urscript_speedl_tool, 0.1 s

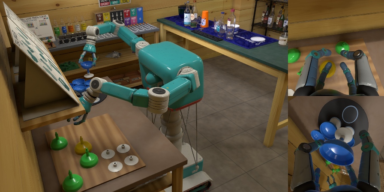R -408 660 1622, -23 88 -41, 87 0 -49, 76, tips 0 -47 123, 76 0 121, 0 43 123, -75 0 122. L -377 703 1038, -67 71 -22, -70 -49 52, 35, tips 0 24 123, 25 0 123, 0 -24 123, -24 0 123. Base. Camera 871, -2 49 87, 100 5 0

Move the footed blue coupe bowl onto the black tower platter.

speedl(in_tool([0.134, -0.067, 0.063, 0.00, 0.00, 0.00]), a=5) # right
rq_move(131) # right
set_thumb([0.000, 0.000, 0.000]) # right
set_index([0.000, 0.000, 0.000]) # right
set_middle([0.000, 0.000, 0.000]) # right
set_ring([0.000, 0.000, 0.000]) # right
speedl(in_tool([-0.023, 0.070, 0.119, -0.04, -0.05, 0.06]), a=5) # left
rq_move(184) # left
set_thumb([0.000, 0.000, 0.000]) # left
set_index([0.000, 0.000, 0.000]) # left
set_middle([0.000, 0.000, 0.000]) # left
set_ring([0.000, 0.000, 0.000]) # left
set_base([0.000, 0.000, 0.00])
